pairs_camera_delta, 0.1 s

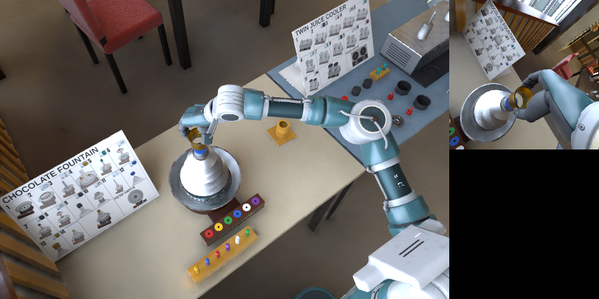R -79 -35 1029, 3 51 86, -91 -34 24, 47, tips 16 14 124, 23 75 125, 6 77 125, -10 43 56, -22 42 51. Base. Camera 1222, -3 -51 -86

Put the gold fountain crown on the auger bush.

position x=+0 y=+5 z=+7 rotation rx=-0.2 ry=-0.4 rz=+0.2 grip=-15 thumb thumb_x=+1 thumb_y=+15 thumb_z=-2 index index_x=-1 index_y=-8 index_z=-2 middle middle_x=+0 middle_y=-7 middle_z=-1 ring ring_x=+0 ring_y=-1 ring_z=+0 little little_x=+1 little_y=-1 little_z=+1 | base forward=+0 left=+0 turn_left=+0.0
